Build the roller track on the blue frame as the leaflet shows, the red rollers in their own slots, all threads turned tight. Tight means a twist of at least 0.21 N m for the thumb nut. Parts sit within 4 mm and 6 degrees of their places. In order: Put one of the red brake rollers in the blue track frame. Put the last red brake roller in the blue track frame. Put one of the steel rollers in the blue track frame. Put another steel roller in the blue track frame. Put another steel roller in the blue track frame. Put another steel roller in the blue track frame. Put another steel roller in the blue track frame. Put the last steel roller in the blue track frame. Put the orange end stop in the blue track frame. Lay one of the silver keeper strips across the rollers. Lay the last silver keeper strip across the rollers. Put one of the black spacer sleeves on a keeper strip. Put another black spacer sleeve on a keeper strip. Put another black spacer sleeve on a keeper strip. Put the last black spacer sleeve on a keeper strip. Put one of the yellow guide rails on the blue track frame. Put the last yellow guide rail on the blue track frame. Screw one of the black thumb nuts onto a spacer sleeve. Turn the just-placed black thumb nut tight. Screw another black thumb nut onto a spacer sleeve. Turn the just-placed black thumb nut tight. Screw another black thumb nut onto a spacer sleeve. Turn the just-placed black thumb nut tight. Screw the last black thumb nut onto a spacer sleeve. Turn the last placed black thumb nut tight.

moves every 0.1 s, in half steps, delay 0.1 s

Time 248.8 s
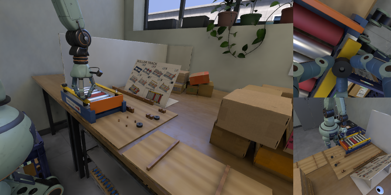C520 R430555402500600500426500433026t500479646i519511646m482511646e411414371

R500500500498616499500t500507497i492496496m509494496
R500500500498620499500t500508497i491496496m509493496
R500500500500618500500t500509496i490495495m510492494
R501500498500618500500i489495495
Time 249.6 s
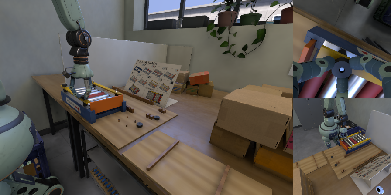C520 R430555402500600500438500578023t500480645i517510645m483510645e411414372

R498500499500620500500
R498500499501620498500
R498498499498620499500
R498498499498618499500m510491495
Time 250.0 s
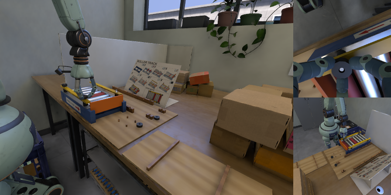C520 R430555402500600500533500594023t500480645i516510645m483510645e411414372

R498500499498620499500
R498500499500618500500
R498500499501618498500
R498498499500618497500
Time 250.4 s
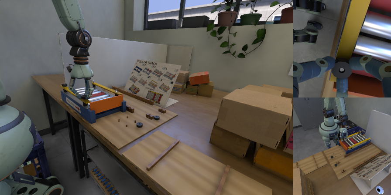C520 R430556402500600500594500534023t500480645i516510645m483510646e411414372

R497498500498620499500
R499500502500620500500
R500500500500620500500
R500500500500618500500i491493496m511490494
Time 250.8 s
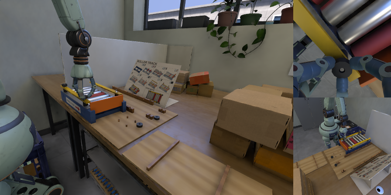C520 R430556402500600500585500447023t500480645i516510645m483510646e411414372

R499500502498618499500
R499500502500620497500
R499500502500620497500
R499500502500610500500t500506498i493495497m508493496
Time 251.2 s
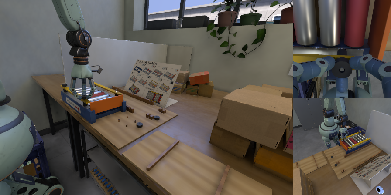C520 R430556402500600500512500401023t500480645i517510645m483510646e411414372

R502500501500570500500t500502499i497498499m503498499
R502500501500526500500t500499500i501501500m499501500
Rt500497500i503502500m497501500
Rm497501500
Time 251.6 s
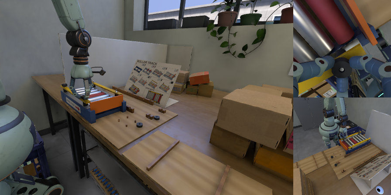C520 R430555402500600500469500405026t500479646i518511646m482511646e411414372

R500500500
hold
R500500500500492500500t500499500i501501500m498501500
R500500500500450500500t500498501i502501501
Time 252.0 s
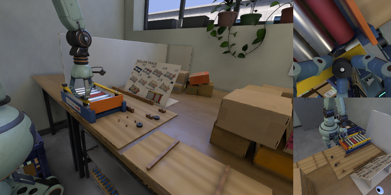C520 R430555402500600500470500405031t500477646i520512646m480512646e411414372

R500500500500406500500
R500500500500386500500
R500500500502380501500t500499500
R500500500502380501500i501500500
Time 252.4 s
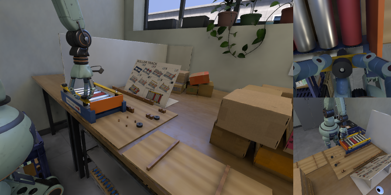C520 R430556402500600500538500408034t500475647i522513646m478513646e411414372

R500500500502382501500
R500500500499382502500
R500500500499382502500
R500500500502380501500
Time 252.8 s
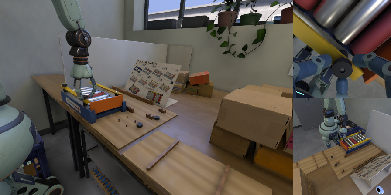C520 R430555402500600500596500471035t500474646i522513646m478513646e411414372

R500500500502380501500
R500500500502382501500
R500500500500382500500
R500500500500382500500
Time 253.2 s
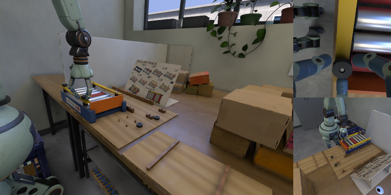C520 R430555402500600500588500548035t500474646i522513646m478513646e411414372

R500500500499380502500
R500500500500382503500
R500500500502382501500
R500500500500382500500
